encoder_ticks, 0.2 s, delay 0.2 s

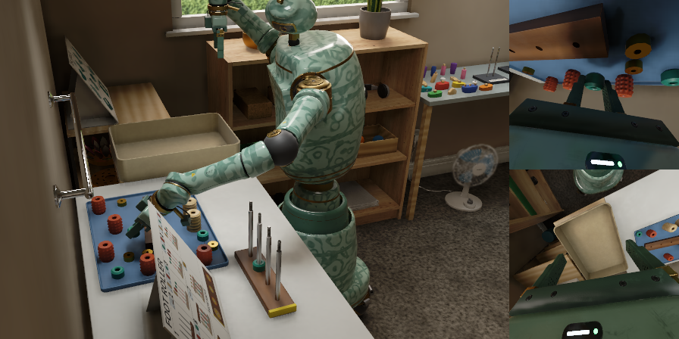R joints 143 31 -82 110 -93 129 -140, 352 -102 411, 1 0 -100, -1 100 0, 110. L joints 96 65 -107 77 117 -30 -16, 651 432 57, 62 -26 -74, 38 92 0, 32. Torso joints 233. Base. Camera 522 1743 933, -14 -87 -47, -99 16 1
3677,2396,1112,3296,986,3515,451,110,3141,2783,827,2919,3382,1706,1871,32,233,0,0,2048

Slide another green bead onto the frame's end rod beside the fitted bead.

3677,2396,1112,3296,986,3515,451,110,3277,2993,764,3212,3063,1640,2260,23,233,0,0,2048
